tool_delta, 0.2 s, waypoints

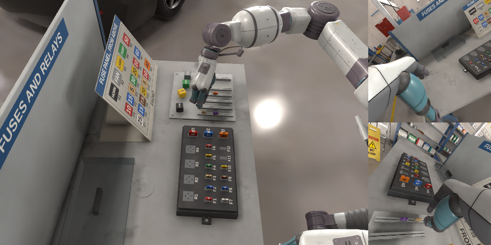R 77 837 784, -5 100 -9, -47 -10 -88, 2, tips 21 42 153, 24 74 154, 9 54 93. L 244 617 155, 0 100 0, 100 0 -4, 119, tips 22 14 152, 30 -130 154, 6 -130 154. Camera 905, 1 77 63, 100 -1 0

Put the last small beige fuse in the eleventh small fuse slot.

R506497509500501491501t500500500i501500500m500500500 L500500500
